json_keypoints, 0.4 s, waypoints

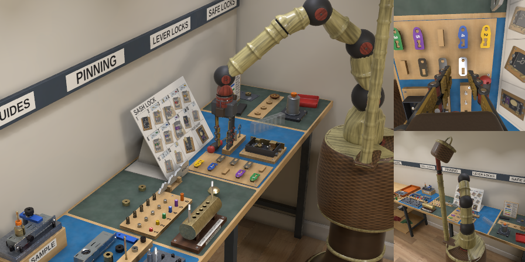R 503 335 88, -1 0 -100, 100 3 -1, 36. Base. Camera -405 2231 1137, 43 -79 -43, -88 -48 0
{"arm": {"points": [504.3, 334.9, 208.5, 474.7, 334.1, 88.8, 530.9, 335.9, 88.1]}, "base": [0.0, 0.0, 0.000]}

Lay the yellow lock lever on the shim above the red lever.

{"arm": {"points": [568.2, 403.1, 194.8, 538.8, 402.8, 74.7, 598.0, 405.3, 74.8]}, "base": [0.0, -0.1, 0.000]}
